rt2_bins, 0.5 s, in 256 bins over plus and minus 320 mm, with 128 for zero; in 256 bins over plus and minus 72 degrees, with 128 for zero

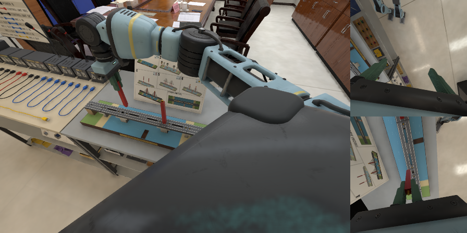R 622 -137 1037, 0 -1 -100, -59 81 -1, 13. L 358 303 1181, 0 0 -100, 0 100 0, 110. Base. Head -38 51. Camera 124 -47 1392, 50 -39 -78, -61 -79 0

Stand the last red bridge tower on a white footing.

0 131 137 121 128 128 127 254 128 128 128 128 128 128 0 128 128 128 128 128
